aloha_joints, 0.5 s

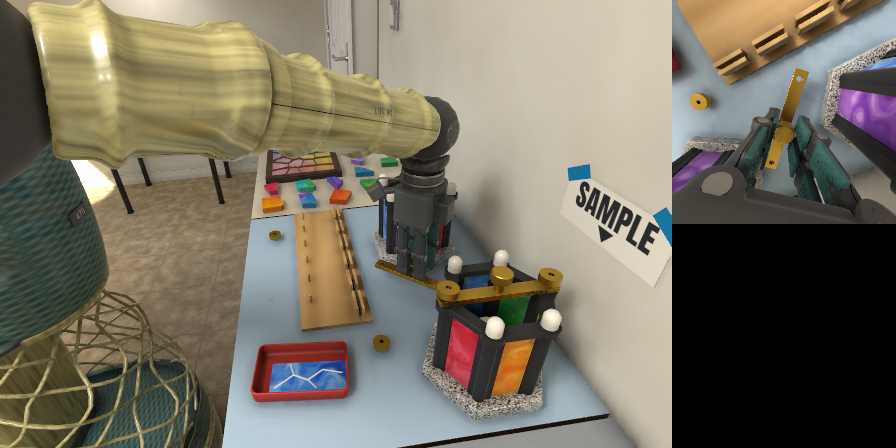R joints 121 33 50 91 -63 -70 -94, 823 -192 76, 0 0 -100, 67 74 -1, 23. Torso joints 500. Camera 650 -689 480, 7 84 -53, 99 -11 -5
[2.103, 0.579, 0.876, 1.581, -1.107, -1.226, -1.639, 0.21, 0.500]

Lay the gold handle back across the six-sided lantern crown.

[2.218, 0.556, 0.895, 1.526, -1.005, -1.344, -1.474, 0.11, 0.501]
